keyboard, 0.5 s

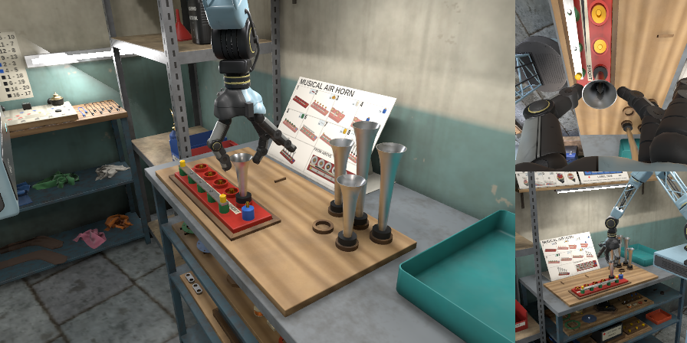R -54 356 851, 0 100 -1, 89 0 46, 58, tips 0 -42 176, 30 125 157, 0 39 178, -30 125 157. Base. Camera 523, -2 42 91, 100 4 0

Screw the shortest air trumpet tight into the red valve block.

> a2 w1 q55 x1
